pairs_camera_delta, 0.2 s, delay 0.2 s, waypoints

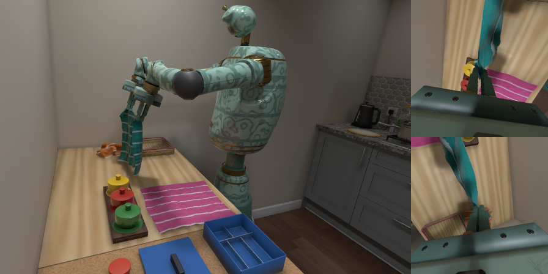R -365 -141 1180, -33 94 6, -82 -26 -51, 2. L -275 -79 1031, -39 89 22, 82 23 53, 8. Base. Camera 537, 10 -95 -28

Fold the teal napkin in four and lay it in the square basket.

R: position x=+25 y=+31 z=+25 rotation rx=+2.1 ry=+0.7 rz=-2.8 grip=-2 | L: position x=+26 y=+30 z=+24 rotation rx=+0.8 ry=+1.0 rz=-3.1 grip=-8 | base forward=+0 left=+0 turn_left=+0.1
